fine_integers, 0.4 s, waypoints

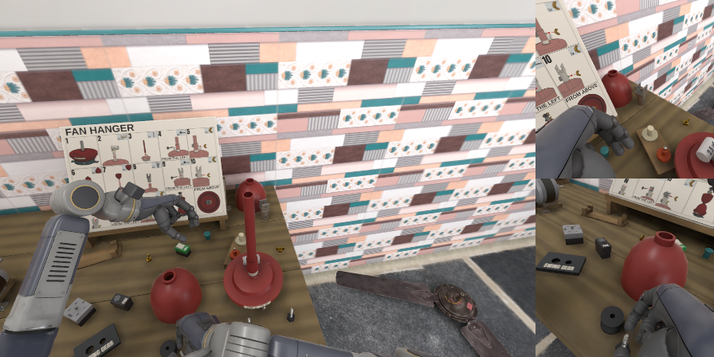R 316 185 767, -22 42 -88, 88 47 0, 10, tips 17 29 106, 18 65 107, 6 43 74, -10 40 66, -22 39 60. L 536 202 916, -13 -51 -85, -97 26 0, 35, tips 15 -22 124, 23 -72 126, 7 -71 125, -10 -40 66, -21 -39 60. Base. Head 0 36. Camera 121 2 1377, 81 0 -59, 0 -100 0
31621,18481,76746,-13946,-23103,-3485,973,1744,2935,10648,1791,6467,10738,621,4349,7420,-1005,4006,6599,-2159,3897,5963,53639,20212,91642,16215,-21133,4667,3489,1526,-2167,12431,2343,-7167,12577,662,-7145,12525,-967,-3993,6578,-2111,-3938,5956,0,0,0,17,6273

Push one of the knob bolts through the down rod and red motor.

31645,18473,76744,-13753,-23196,-3510,264,1744,3435,10648,1791,5969,10803,620,4352,7476,-1024,4050,6566,-2109,3896,5888,53642,20202,91642,16155,-21130,4619,3507,1513,-2179,12431,2342,-7185,12580,660,-7204,12579,-970,-3984,6572,-2058,-3857,5882,-20,-6,1,62,6394
